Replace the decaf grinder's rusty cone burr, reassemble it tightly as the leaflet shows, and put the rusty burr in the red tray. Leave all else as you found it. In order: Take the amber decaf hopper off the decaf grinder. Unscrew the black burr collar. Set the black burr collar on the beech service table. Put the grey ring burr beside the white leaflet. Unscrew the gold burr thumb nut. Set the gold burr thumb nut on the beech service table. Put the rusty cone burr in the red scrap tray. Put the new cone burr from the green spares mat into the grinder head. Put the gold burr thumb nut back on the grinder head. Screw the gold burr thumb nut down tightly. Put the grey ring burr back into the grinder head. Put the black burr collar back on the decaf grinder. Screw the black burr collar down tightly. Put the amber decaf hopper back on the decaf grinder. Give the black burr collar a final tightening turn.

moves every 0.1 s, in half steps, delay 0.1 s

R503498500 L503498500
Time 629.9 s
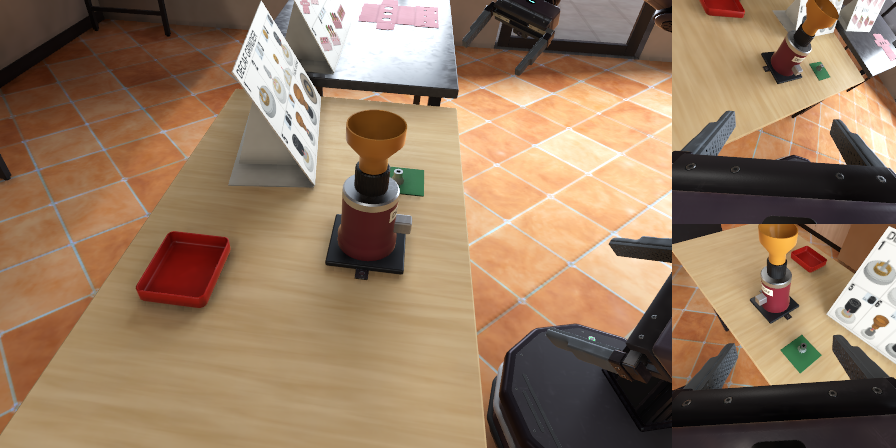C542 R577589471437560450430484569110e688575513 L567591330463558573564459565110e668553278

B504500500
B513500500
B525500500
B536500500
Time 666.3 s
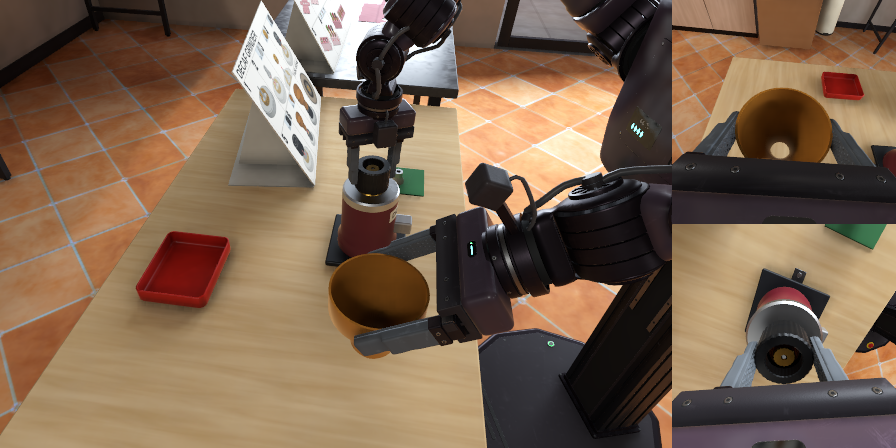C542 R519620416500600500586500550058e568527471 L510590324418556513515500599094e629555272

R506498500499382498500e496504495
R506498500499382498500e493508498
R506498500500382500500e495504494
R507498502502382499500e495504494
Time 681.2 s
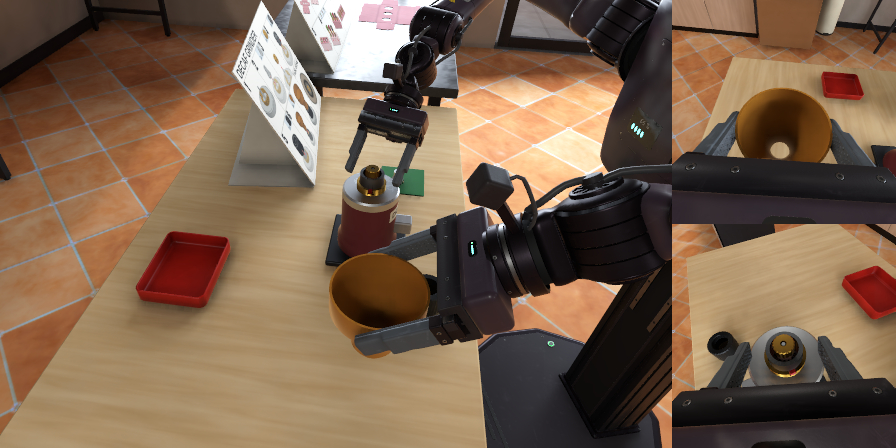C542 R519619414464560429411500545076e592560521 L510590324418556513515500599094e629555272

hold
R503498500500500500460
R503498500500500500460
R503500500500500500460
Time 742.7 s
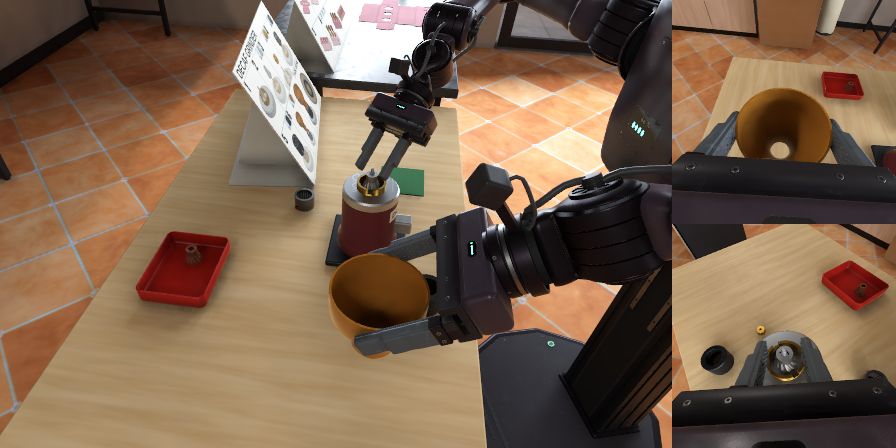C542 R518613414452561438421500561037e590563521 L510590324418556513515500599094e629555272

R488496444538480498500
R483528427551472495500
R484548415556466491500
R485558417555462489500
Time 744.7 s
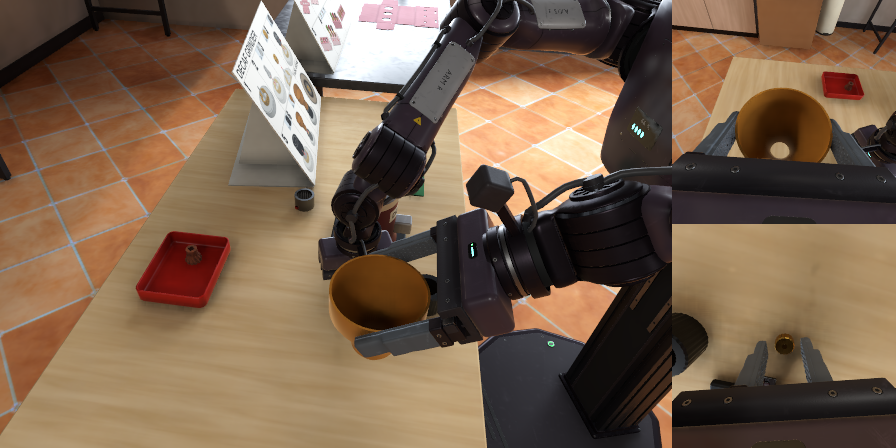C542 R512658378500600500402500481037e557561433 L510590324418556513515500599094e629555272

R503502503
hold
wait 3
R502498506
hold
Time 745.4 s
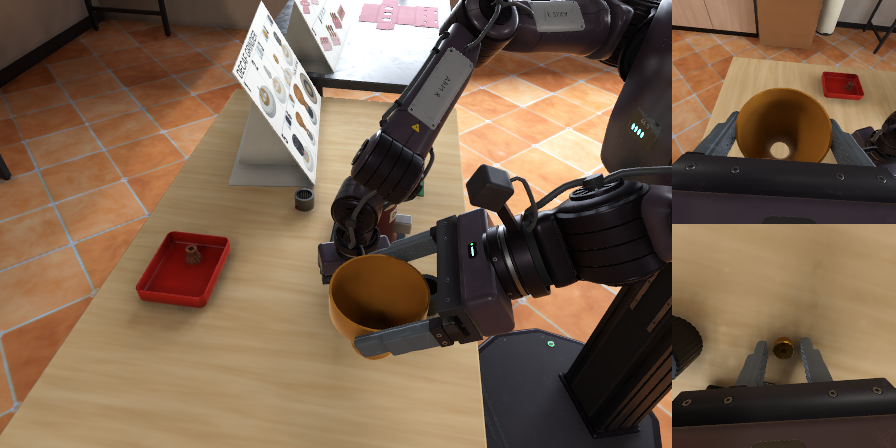C542 R512659379500600500402500481037e557561433 L510590324418556513515500599094e629555272

hold
hold
R503500503500500500463
hold
hold
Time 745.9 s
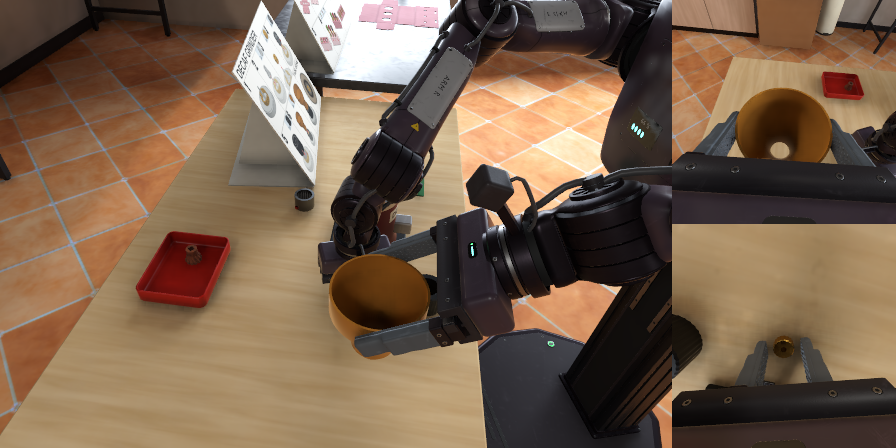C542 R512659379500600500402500481037e557561433 L510590324418556513515500599094e629555272

hold
hold
hold
R503490503
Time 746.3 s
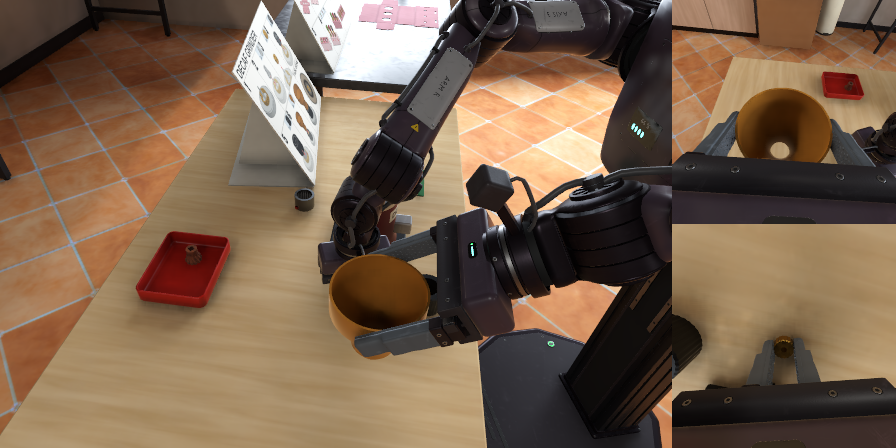C542 R512659379500600500402500481021e557561433 L510590324418556513515500599094e629555272

R503478503
R502452506
R506422513
R509398522500498500500
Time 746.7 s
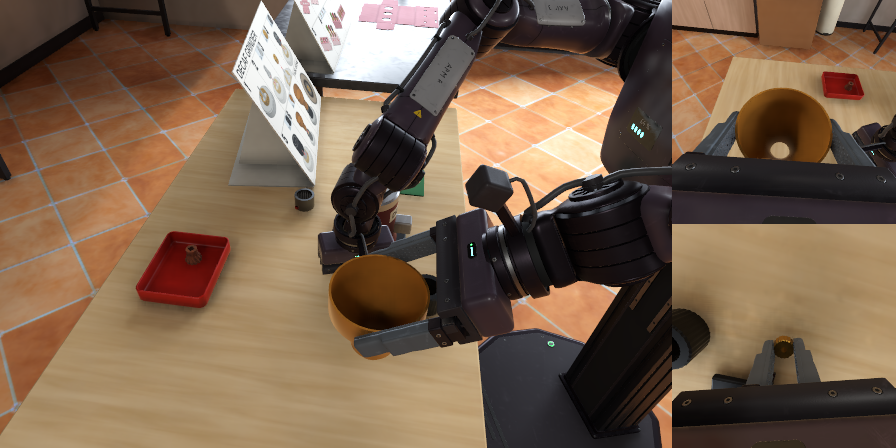C542 R512649380500600500402500480021e557554436 L510590324418556513515500599094e629555272

R509390532
R513392545499488498500
R515400562499474498500e519428555
R518410578500460500500
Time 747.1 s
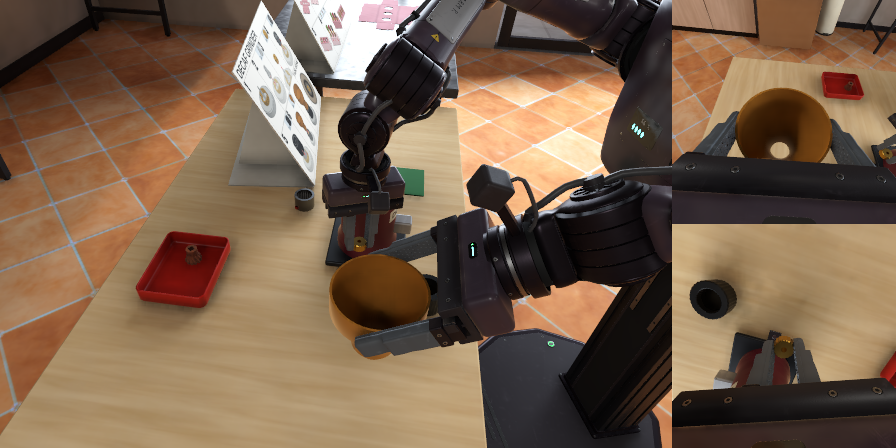C542 R514626389500600499404499470021e560538448 L510590324418556513515500599094e629555272

R521420591502448499500
R522430598502440499500
R522434598500438500500
R519458582500448500500
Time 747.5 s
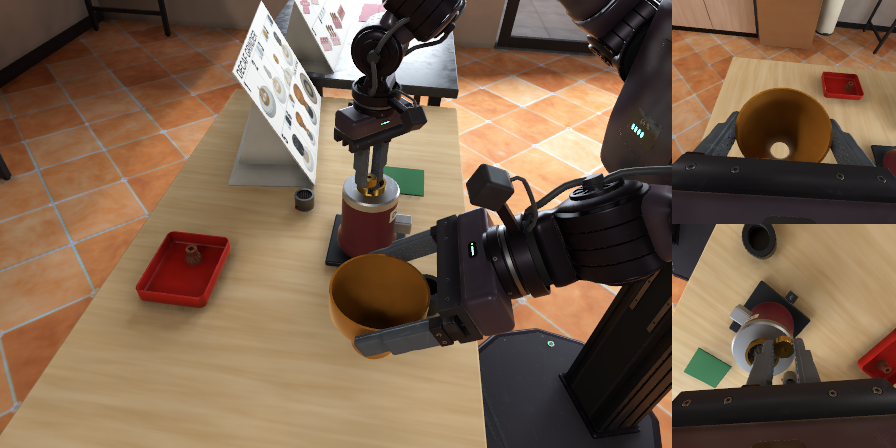C542 R518609409499600499425499433021e568525466 L510590324418556513515500599094e629555272

R514498552502466499500
R506526524502482499500
R502528509
R503518503
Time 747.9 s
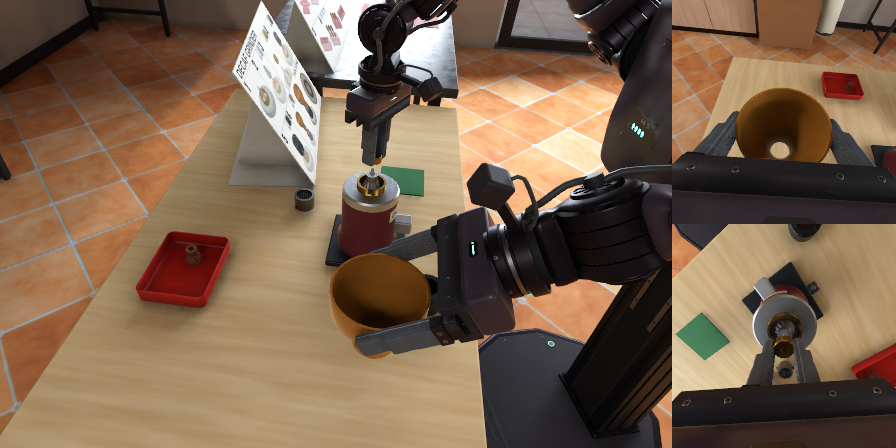C542 R519612416500600500438500422021e569525472 L510590324418556513515500599094e629555272

R503506503
hold
hold
hold
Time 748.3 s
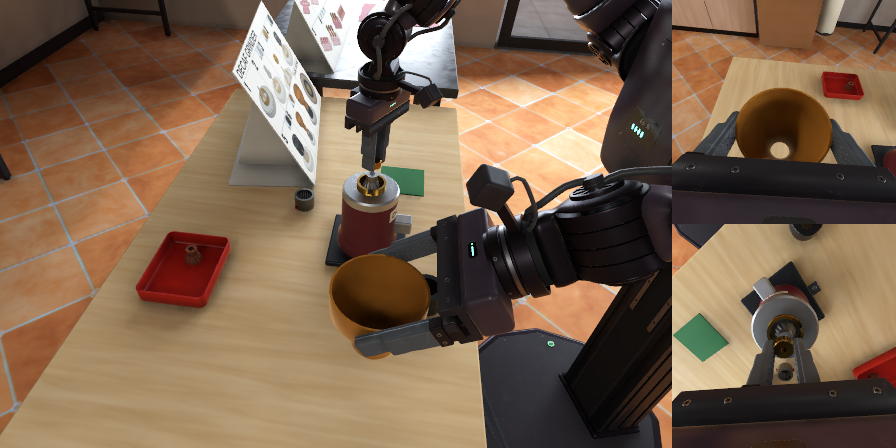C542 R519613416500600500438499422021e569525472 L510590324418556513515500599094e629555272

R501500502
R500500500502500499500
R500502500
R501506502
R503508503
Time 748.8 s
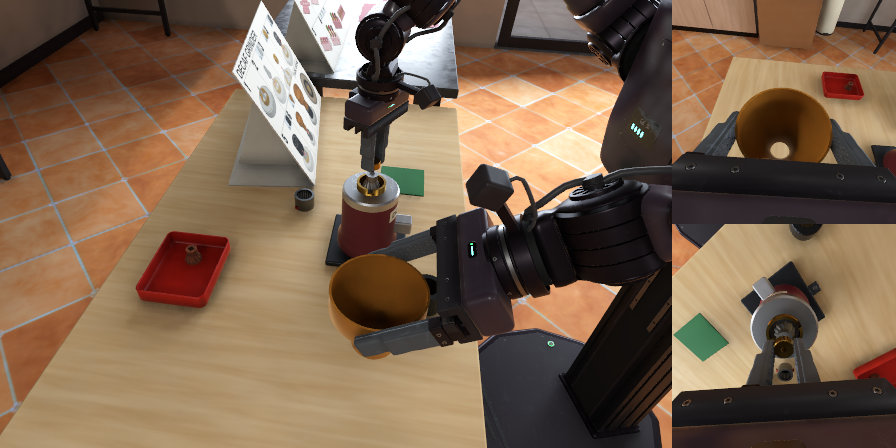C542 R519613416500600500438501422021e569526471 L510590324418556513515500599094e629555272

R503508503
R501508502
R501508502
hold
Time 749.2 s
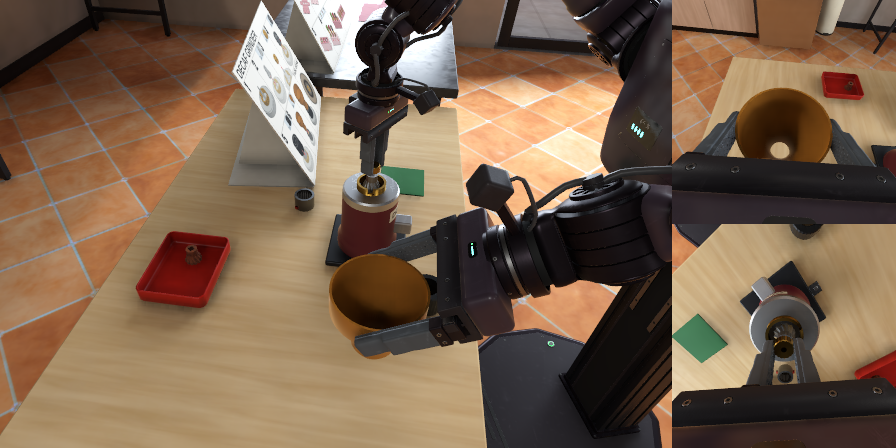C542 R519616416500600500438500422021e568527471 L510590324418556513515500599094e629555272

R503500503
hold
hold
R503500503500550500500
R503500503500600500500
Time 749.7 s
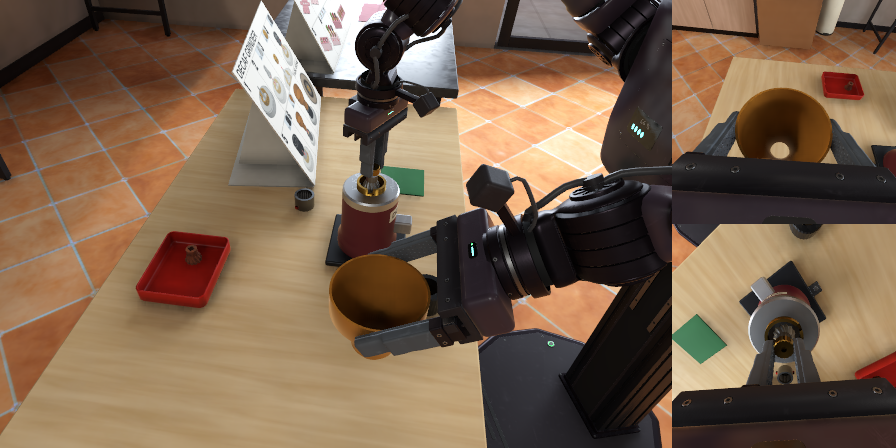C542 R519616416500600500434500425021e567528471 L510590324418556513515500599094e629555272

R503500503500616500500
R501500502500618500500e494510500
R501500502500618500500e499498493
R501500502501616502500e498500494
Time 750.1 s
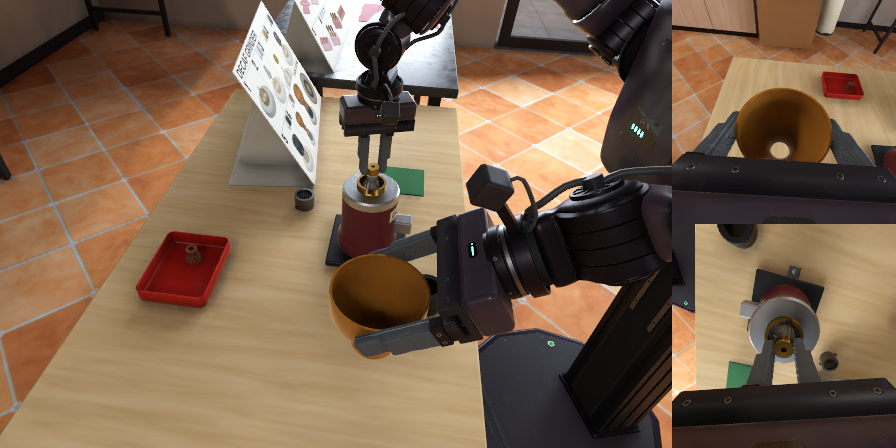C542 R519616416501600500400501504021e566530473 L510590324418556513515500599094e629555272

R501500502501616502500e499498493
R500500503500618500500e499502496
R500500503500618500500e499502496
R500500503501618502500e496504495
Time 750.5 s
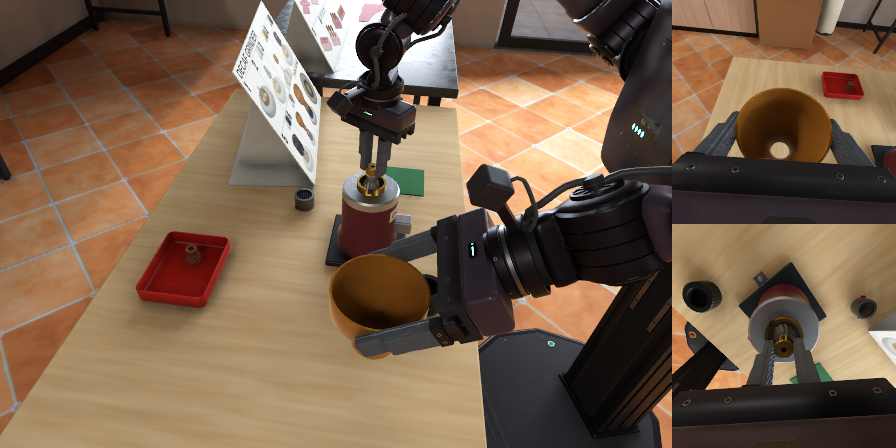C542 R520616416501600500440500580021e566530472 L511590324418556513515500599094e629555272

R500500503501618502500e498500494
R498500504500618500500e498500494
R498500504501618502500e498500494
R498500504501618502500e496504495
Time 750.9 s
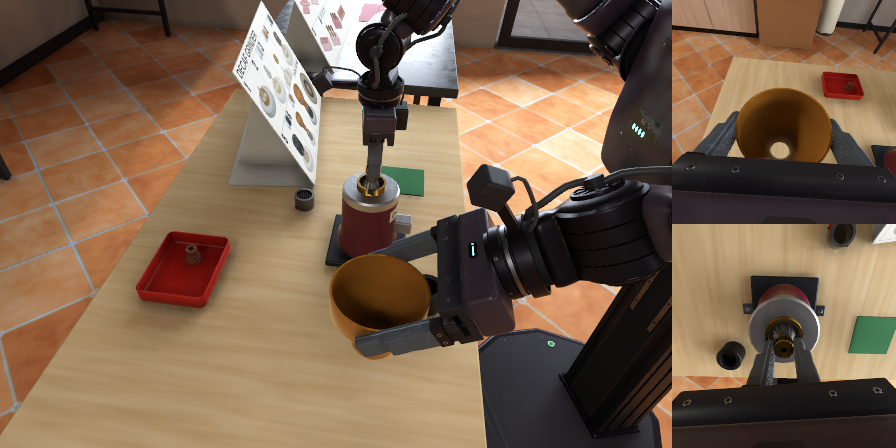C542 R520616415501600500525500597021e566530472 L510590324418556513515500599094e629555272

R498500504501618502500e499502496
R500500506501618502500e499498493
R500500506501618502500e498502494
R500500506500618500500e499500493
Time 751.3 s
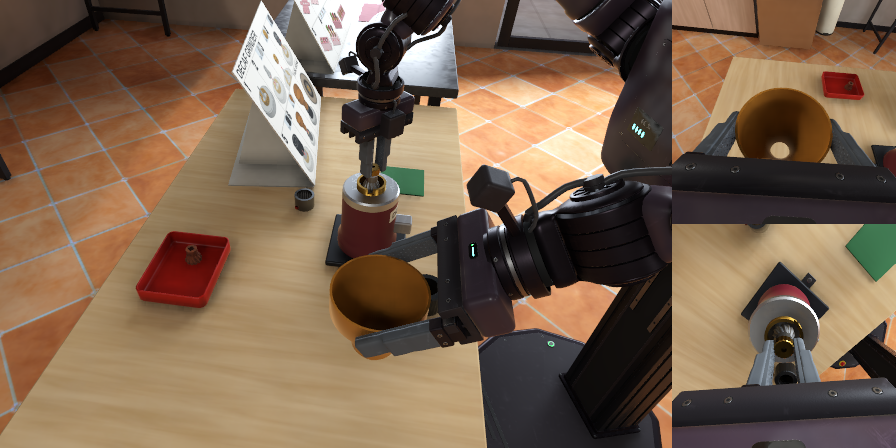C542 R519616415500600500591500541021e566530473 L510590324418556513515500599094e629555272

R500500506502618499500e496504493
R501500507503618500500e496502493
R501500507502618499500e498502494
R502500506500618500500e499498493
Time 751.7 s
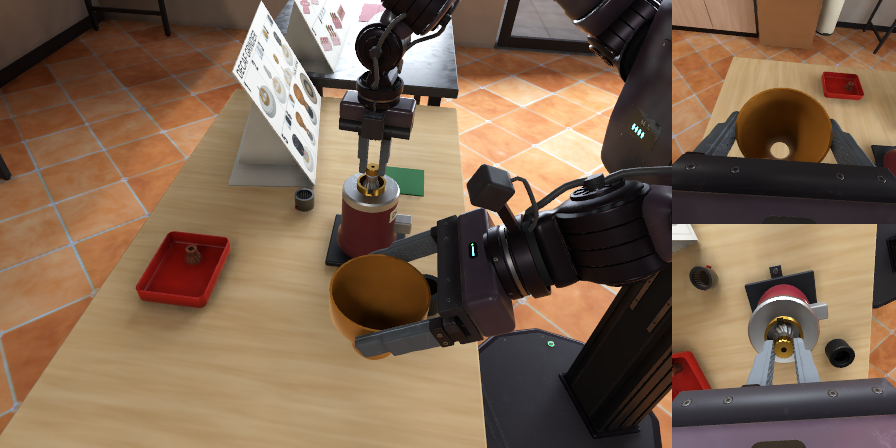C542 R519616415500600500589500454021e566530473 L510590324418556513515500599094e629555272

R502500506500618500500e496504495
R502500506502610499500e498500491
R502500506502568499500
R502500506500522500500
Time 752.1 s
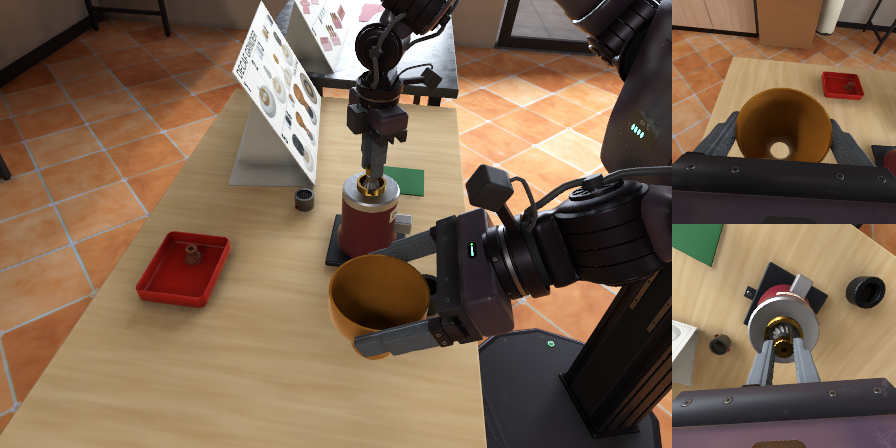C542 R519616415500600500526500404021e566530473 L510590324418556513515500599094e629555272

R504500505500504500500
hold
hold
R504500505500498500510
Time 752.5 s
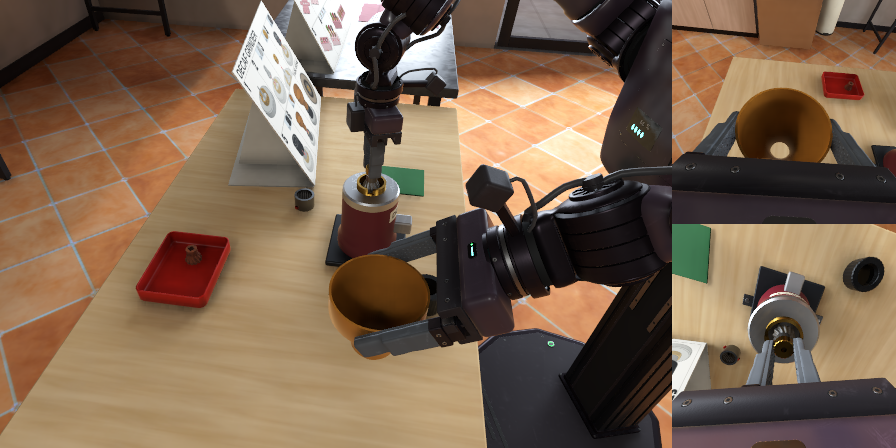C542 R519616415500600500522500402021e566530473 L510590324418556513515500599094e629555272

R504500505500494500500
R504500505502484499500
R504500505502470499500
R503500503500436500500e505486488
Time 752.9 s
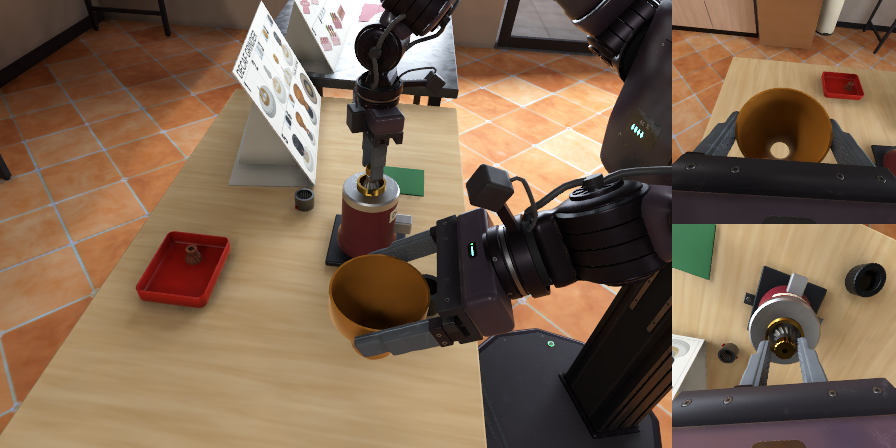C542 R519616416501600500534500406031e566530472 L510590324418556513515500599094e629555272

R501500502498402501500
R501498502498388501500e512478484
R501498502500384500500e505488488
R501498502500384500500
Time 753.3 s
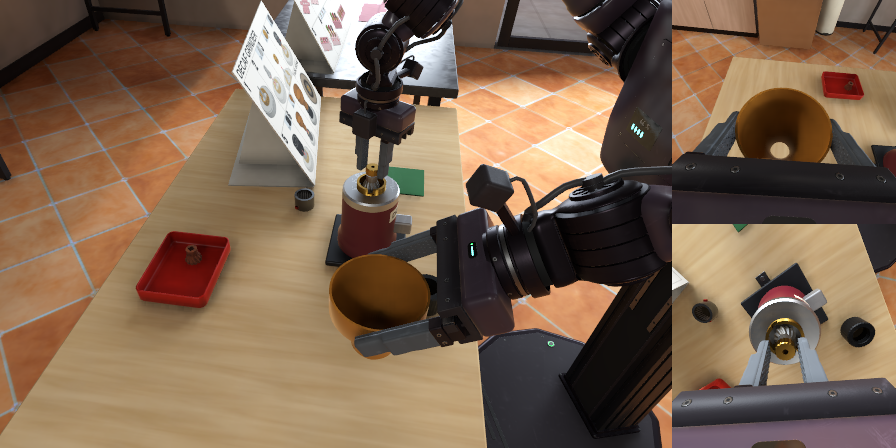C542 R519616416500600500591500459031e569526470 L510590324418556513515500599094e629555272

R503500503500386500500e498502494
R503500503500386500500
R503500503500384500500e497504497
R503500503498384501500e493508501
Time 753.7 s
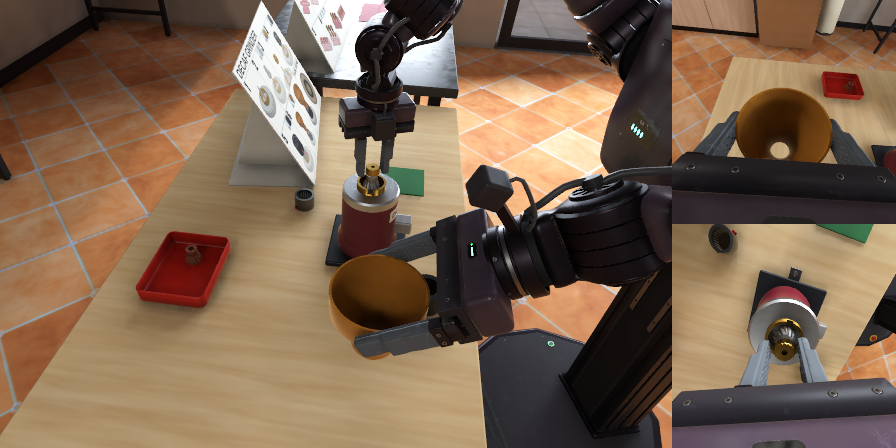C542 R519616416500600500590500544031e569525470 L510590324418556513515500599094e629555272

R503502503500386500500e496504498
R501500502500386500500e498502494
R501500502500386500500e495508497
R503500503500386500500
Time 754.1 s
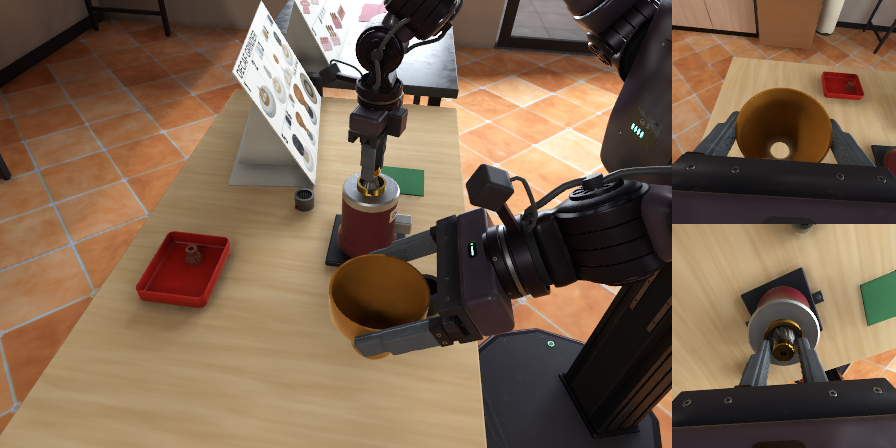C542 R519617416500600500524500597031e568526470 L510590324418556513515500599094e629555272

R503500503499384498500e497502497
R501498502499384498500e496504498
R501500502498386501500e497504497
R501500502498386501500e496506498
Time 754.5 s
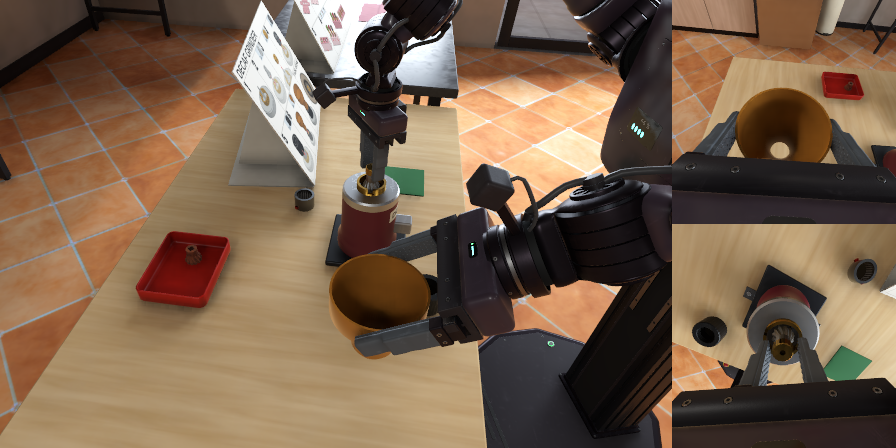C542 R519617416500600500440500580031e569526470 L510590324418556513515500599094e629555272

R503500503500386500500
R503500503500386500500e498502494
R504500502500386500500e495508497
R503502503500386500500e495504497
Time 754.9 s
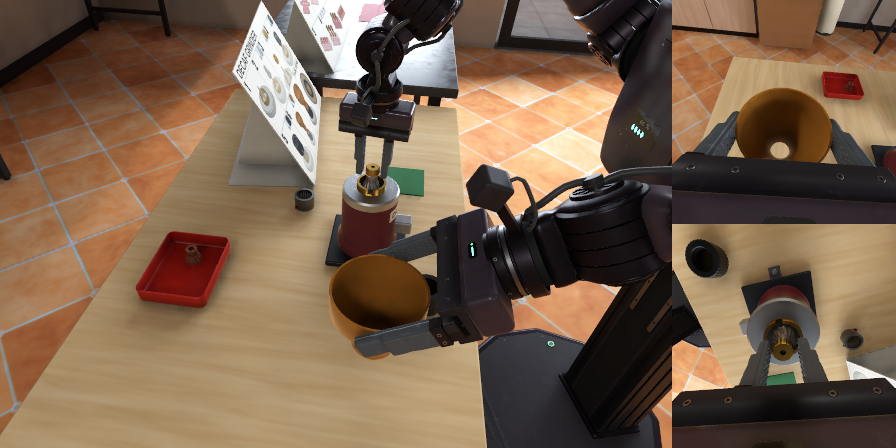C542 R519617416500600500400500506031e568526470 L510590324418556513515500599094e629555272

R501500502500384500500e496504495
R503500503500384500500
R503500503499394498500
R501498502500434500500
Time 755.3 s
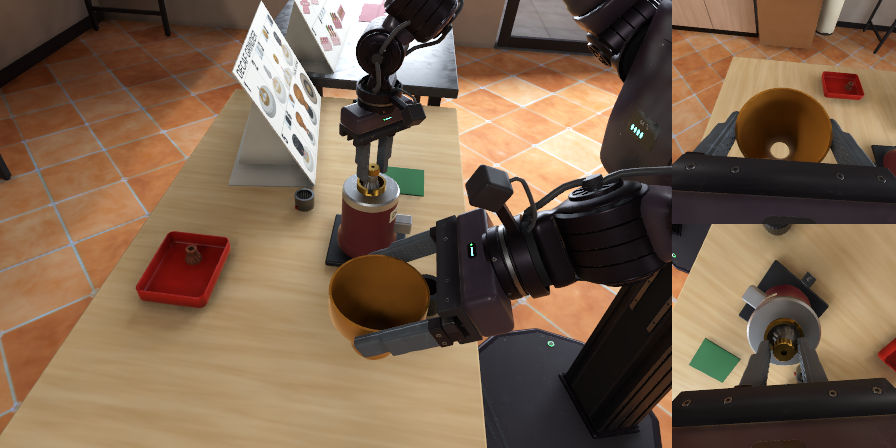C542 R519618416500600500430500429031e569524469 L510590324418556513515500599094e629555272

hold
hold
R503498503499500498500
hold
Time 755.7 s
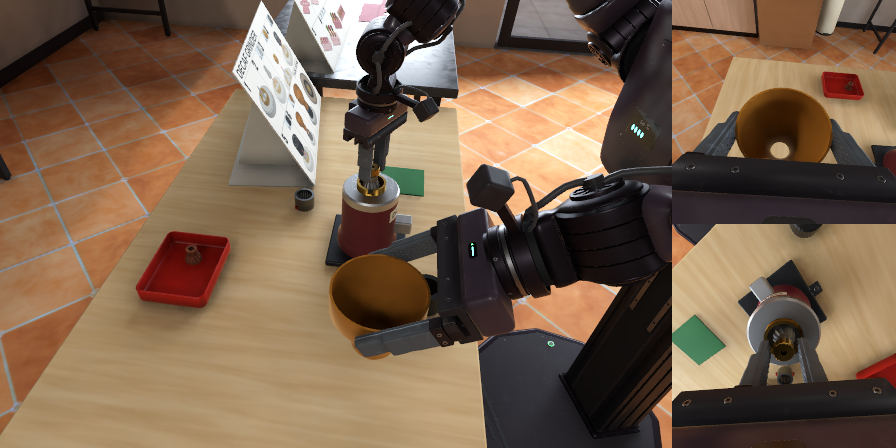C542 R519618416500600500438500422031e570524469 L510590324418556513515500599094e629555272

hold
R503500503500502500469
R501500502500506500500
R501498502500516500500
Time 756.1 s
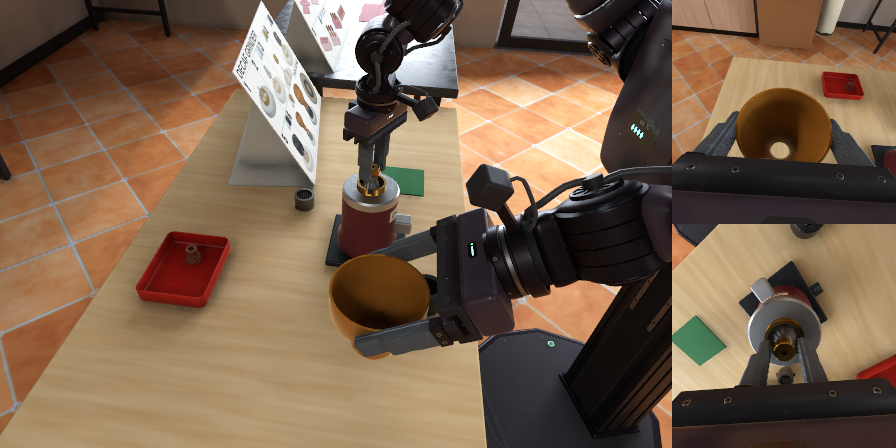C542 R519618416501600500436501423031e570524469 L510590324418556513515500599094e629555272

R503498503501530502500
R503500503500564503500
R503500503498598501500
R501500502500614500500
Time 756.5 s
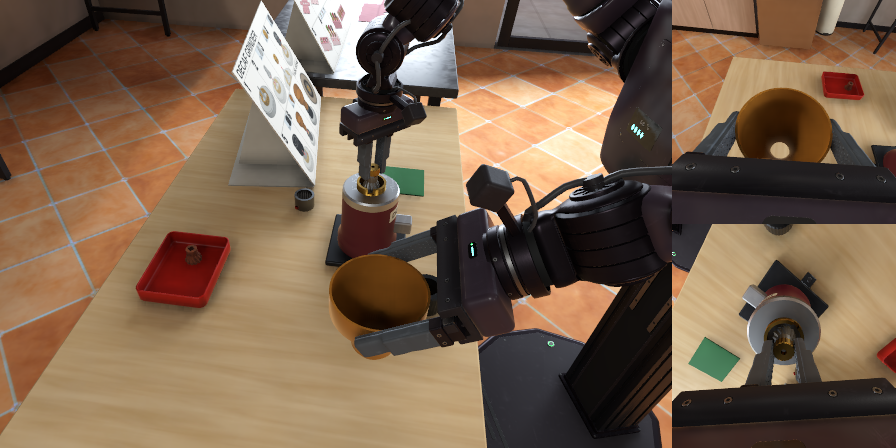C542 R519617416500600500408500461022e568527471 L510590324418556513515500599094e629555272

R501500502500618500500
R501500502498618501500
R501500502498618501500e494508500
R500500503500618500500e498500494
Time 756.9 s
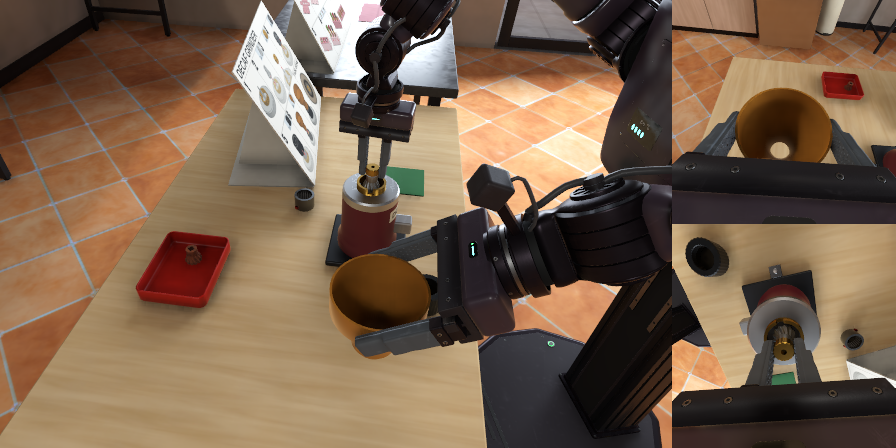C542 R519617416500600500412500548022e566531473 L510590324418556513515500599094e629555272

R498500501500616500500e498500494
R498500501500616500500e497504497
R498500501501618502500e499502496
R498500504501618502500e499500496
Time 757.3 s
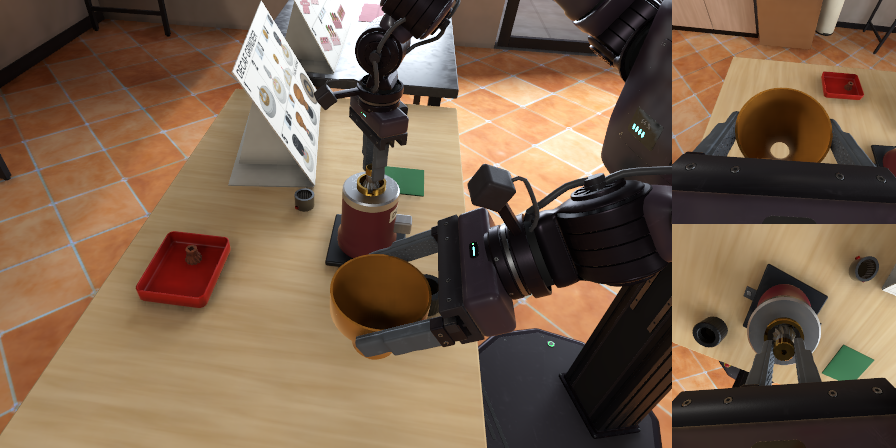C542 R520618415501600500482500598022e566531473 L511590324418556513515500599094e629555272

R498500504501618502500e499500496
R498500504501618502500e497502497
R498500504501618502500e496504495
R498500504501618502500e499498493
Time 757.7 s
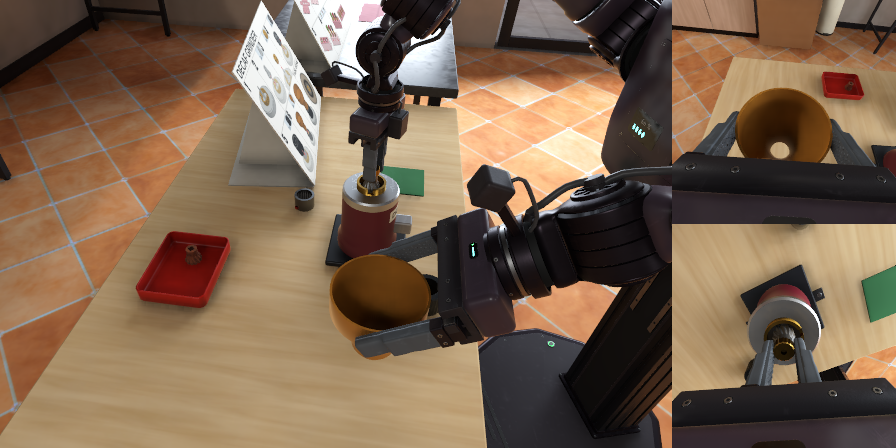C542 R520618415500600500566500576022e565532473 L510590324418556513515500599094e629555272

R500500506501618502500e499500493
R500500506502618499500e499498493
R500500506502618499500
R501500507501616502500e498502494
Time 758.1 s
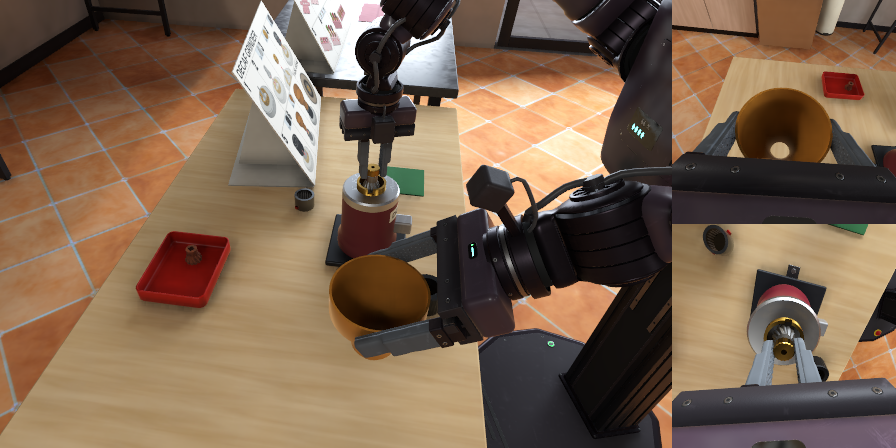C542 R519618415500600500600500496022e565532473 L510590324418556513515500599094e629555272

R501500507500618500500e502496493
R501500507502618499500e499498493
R502500506502618499500e495504494
R502500506500618500500e498502494
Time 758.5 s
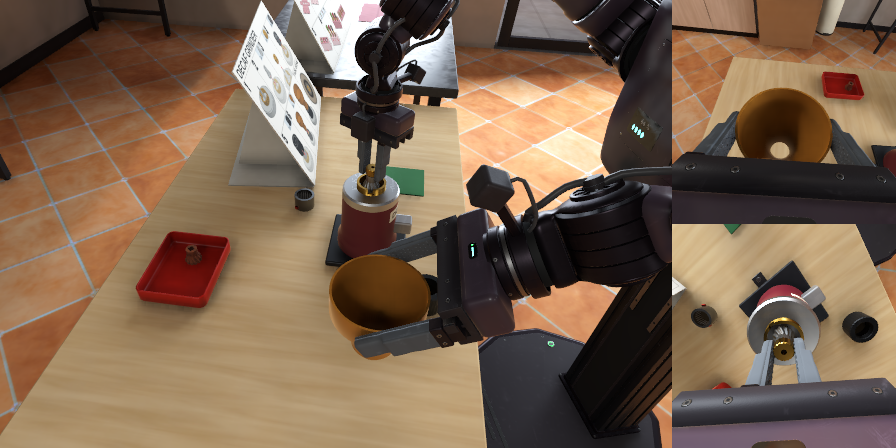C542 R519618415500600500559500419022e565531473 L510590324418556513515500599094e629555272

R502500506500610500500
R502500506502568499500
R504500505500524500500
hold
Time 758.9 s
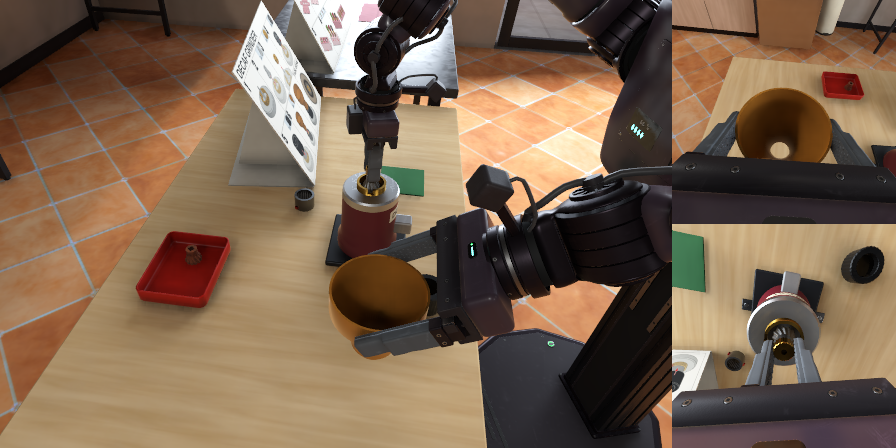C542 R519618415500600500510500401022e565533474 L510590324418556513515500599094e629555272

hold
R504500505500496500510
R504500505500492500509
R504500505500484500500
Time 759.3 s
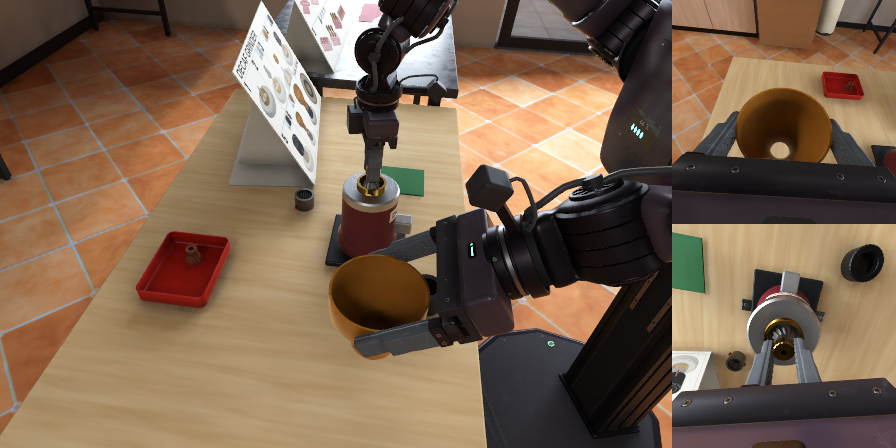C542 R519618415500600500512500401022e565533474 L510590324418556513515500599094e629555272

R504500505500470500500
R503498503500434500500e505482485
R501498502500400500500
R501498502500386500500
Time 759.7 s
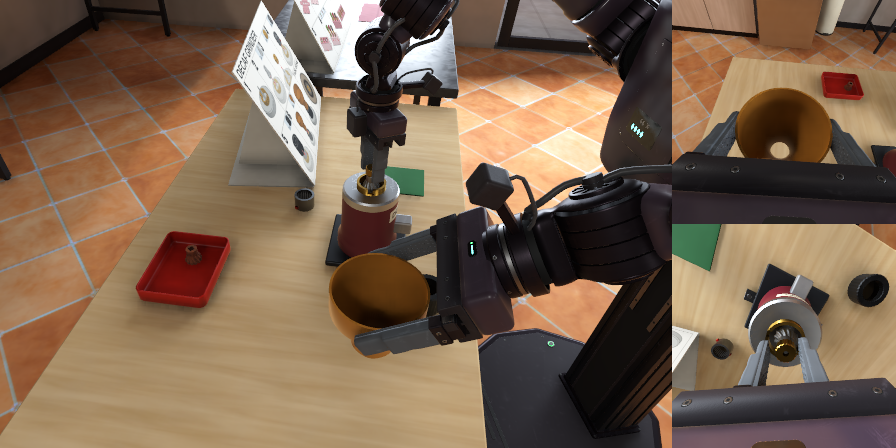C542 R519618416500600500556500417032e566530472 L510590324418556513515500599094e629555272

R501500502500382500500e513476481
R501500502500382500500e508484485
R503498503500382500500
R503498503498384501500e497502497
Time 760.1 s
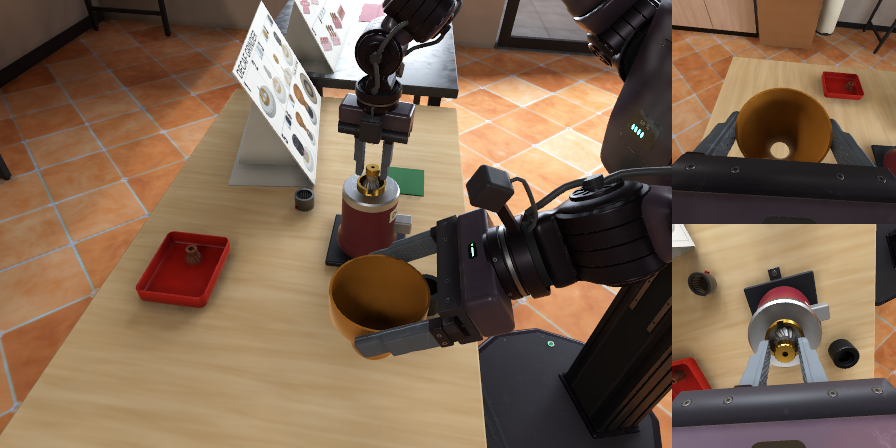C542 R519618416501600500600499492031e568526470 L510590324418556513515500599094e629555272

R503498503498382501500
R503500503500382500500e498502494
R501498502500382500500e493508495
R501500502500384500500
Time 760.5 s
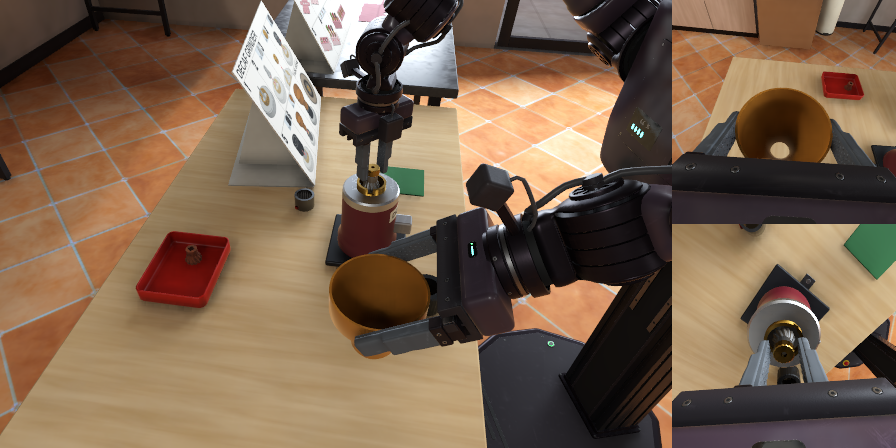C542 R519618416500600500568500573031e568526470 L510590324418556513515500599094e629555272

R503500503500384500500e497502497
R504498502500382500500e493510501
R503498503500382500500
R501498502498382501500e499500496
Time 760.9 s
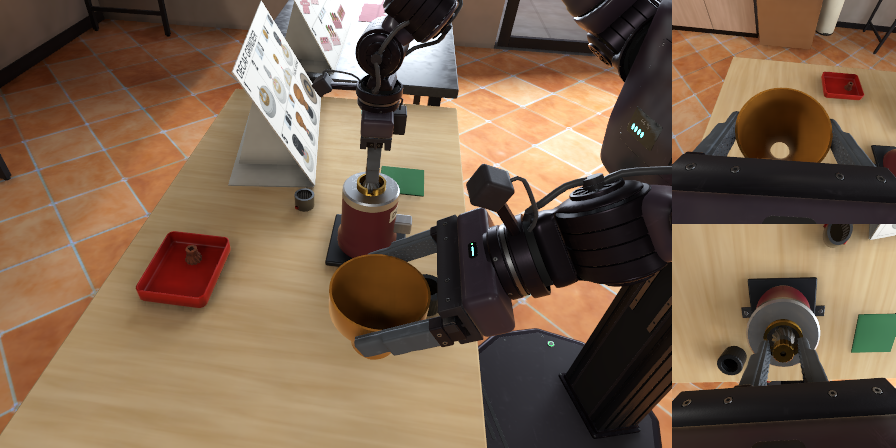C542 R519618416500600501486499599031e568526470 L510590324418556513515500599094e629555272

R501498502499382498500e494508500
R503500503499382498500
R501500502500382500500e499502496
R503498503500384500500e496506498
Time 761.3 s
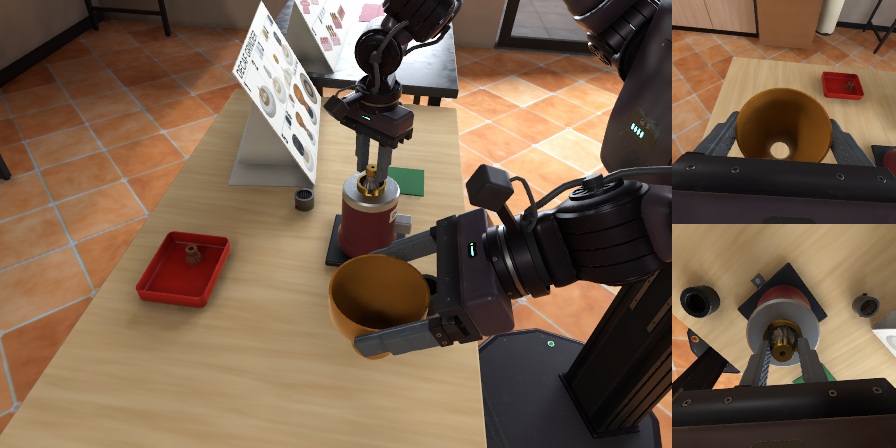C542 R519618416500600500413500550031e568526470 L510590324418556513515500599094e629555272

R503500503500384500500e497502497
R501498502498382501500e497502497
R503498503500382500500
R503500503500384500500
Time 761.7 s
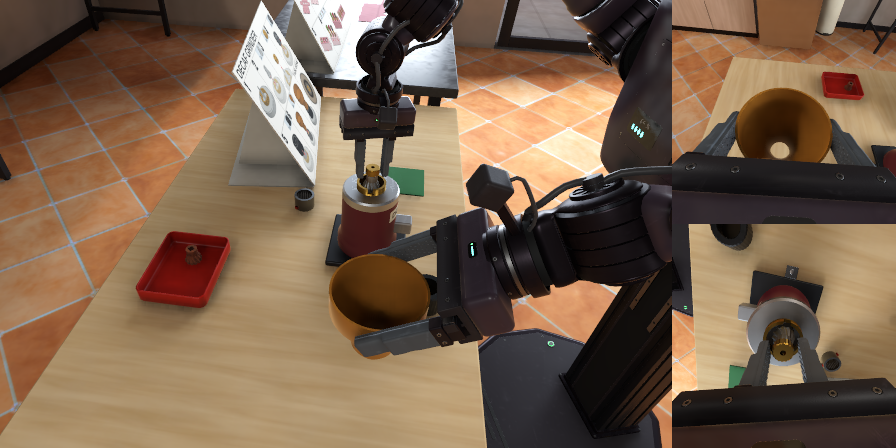C542 R519618416500600500407500464031e569525470 L510590324418556513515500599094e629555272

R501498502500390500500
R501498502500432500500
R503498503500478500500
hold
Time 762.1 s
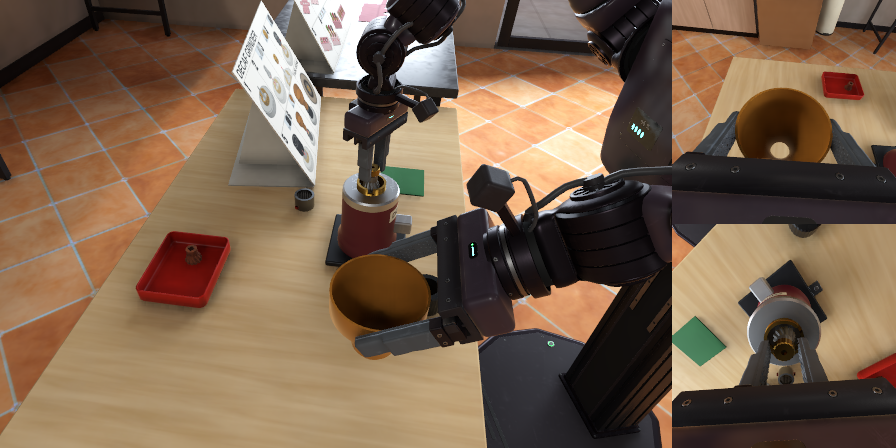C542 R519618416500600500438500422031e571522468 L510590324418556513515500599094e629555272

hold
R501500502500502500469
R503500500500506500500
R504500502500514500500
R503498503500528500500
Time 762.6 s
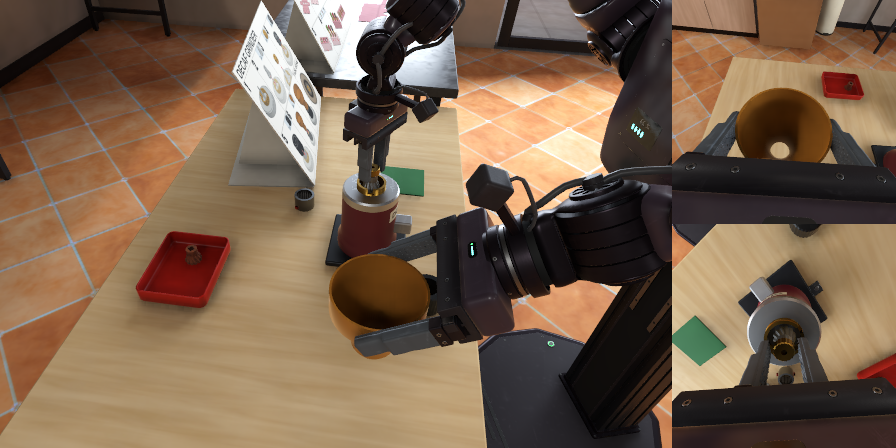C542 R519618416500600501435500424025e570523468 L510590324418556513515500599094e629555272

R503498503500566500500
R503498503498600501500
R503498503498614501500
R501498502500618500500
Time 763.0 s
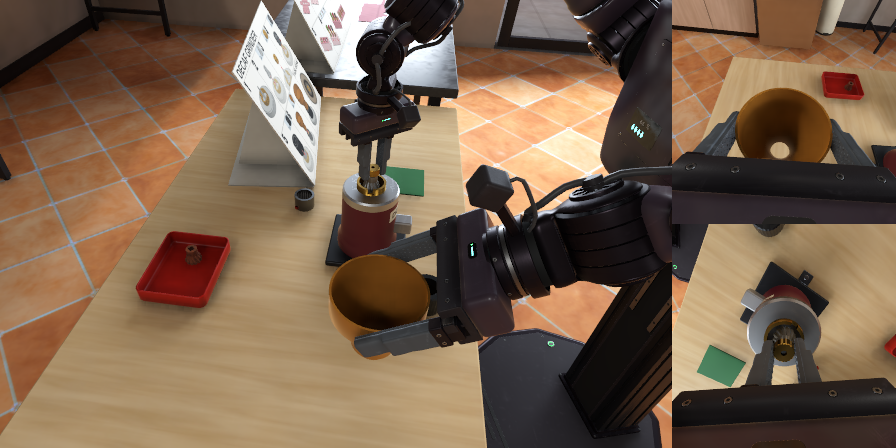C542 R519618416500600500404500471022e568527471 L510590324418556513515500599094e629555272

R500498503500618500500
R500498503500618500500
R500498503500618500500e494508500
R500498503500616500500e499498496
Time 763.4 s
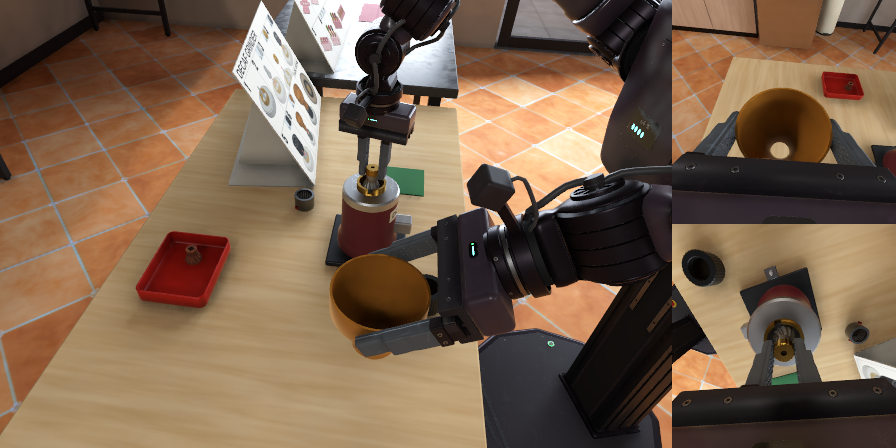C542 R519618416501600500418500557022e565531473 L510590324418556513515500599094e629555272

R500498503501616502500e499500496
R500498503501618502500e499504496
R500498503501618502500e499500496
R500498503501618502500e499496493
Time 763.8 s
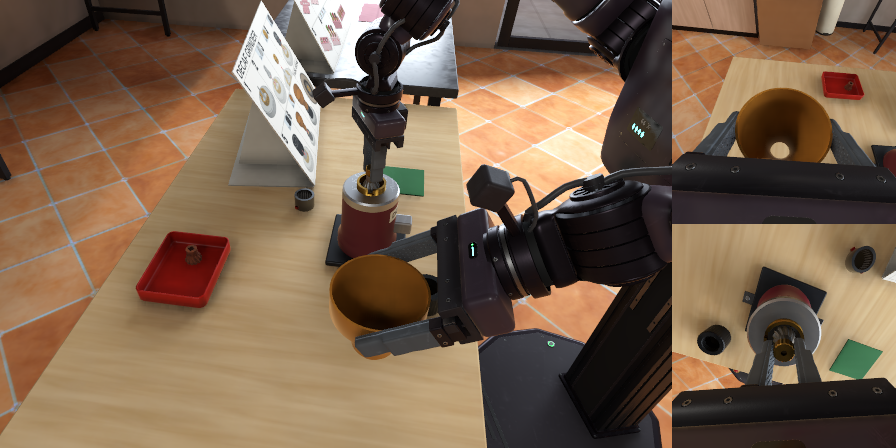C542 R519618415501600500493500600022e565532473 L510590324418556513515500599094e629555272

R498498504501618502500e498500494
R500498506501616502500e499502493
R500498506501618502500e498502494
R500498506502618499500e499498490
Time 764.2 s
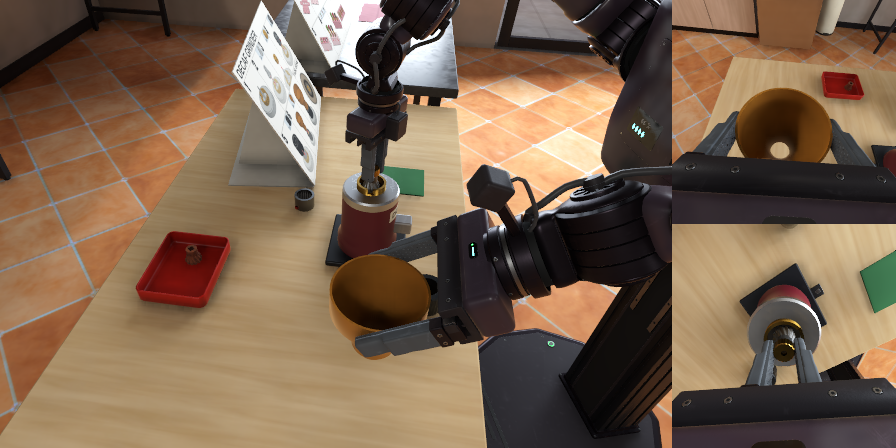C542 R519618415500600500573500568022e565532473 L510590324418556513515500599094e629555272

R500498506500618500500e498498491
R500498506501618502500e498498491
R500498506503618500500e496502493
R501498504502616499500e498502491
